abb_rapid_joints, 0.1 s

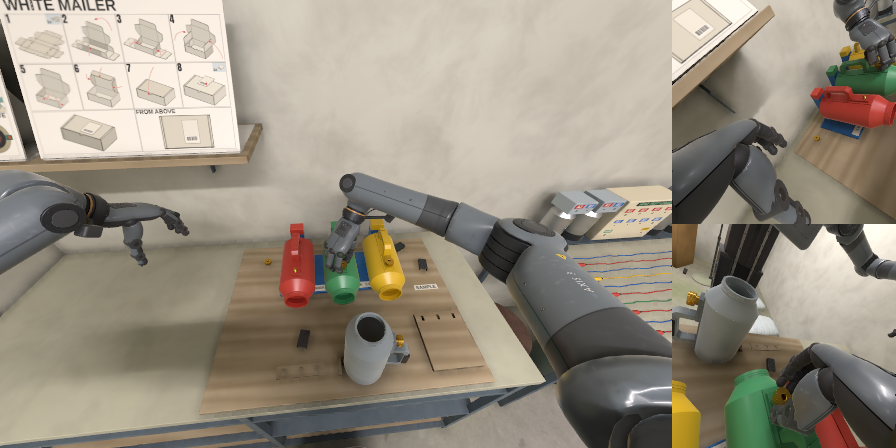R joints 68 38 -65 73 114 -87 -91, 557 -64 194, 0 1 -100, -71 71 1, 25, tips 16 26 124, 25 68 124, 6 68 125, -13 40 65. L joints 5 86 0 118 86 -60 5, 539 364 337, 0 1 -100, -91 42 0, 87, tips 17 5 123, 28 -98 125, 6 -99 125, -17 -99 121. Torso joints 781. Base. Head -5 41. Camera 135 -7 724, 75 -6 -66, -9 -100 0
T_ROB_R: MoveAbsJ [68.0,37.6,-64.6,73.0,114.5,-86.5,-90.8], vmax, fine, tool0;
T_ROB_R: g_MoveTo 25.0;
T_ROB_R: Set_thumb [16.5,26.2,123.6];
T_ROB_R: Set_index [25.4,67.6,124.3];
T_ROB_R: Set_middle [5.6,67.7,124.7];
T_ROB_R: Set_ring [-13.1,40.2,65.1];
T_ROB_L: MoveAbsJ [5.3,86.2,0.4,118.0,85.7,-59.7,5.2], vmax, fine, tool0;
T_ROB_L: g_MoveTo 87.1;
T_ROB_L: Set_thumb [17.0,5.2,123.3];
T_ROB_L: Set_index [28.3,-98.4,125.0];
T_ROB_L: Set_middle [5.6,-98.5,125.0];
T_ROB_L: Set_ring [-17.3,-99.0,121.4];
Set_torso [781.5];
Set_base [0.0,0.0,0.0];
Set_head [-4.9,41.3];

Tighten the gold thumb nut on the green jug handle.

T_ROB_R: MoveAbsJ [69.5,34.4,-64.9,68.9,113.6,-92.2,-97.6], vmax, fine, tool0;
T_ROB_R: g_MoveTo 21.3;
T_ROB_R: Set_thumb [17.0,25.2,123.2];
T_ROB_R: Set_index [25.4,63.0,124.4];
T_ROB_R: Set_middle [5.6,63.6,124.7];
T_ROB_R: Set_ring [-13.2,40.4,66.6];
T_ROB_L: MoveAbsJ [5.2,86.3,0.6,118.2,85.7,-59.7,5.4], vmax, fine, tool0;
T_ROB_L: g_MoveTo 87.3;
T_ROB_L: Set_thumb [17.3,6.1,123.9];
T_ROB_L: Set_index [28.4,-98.9,124.9];
T_ROB_L: Set_middle [5.6,-98.3,125.0];
T_ROB_L: Set_ring [-17.0,-99.2,121.3];
Set_head [-4.8,41.3];
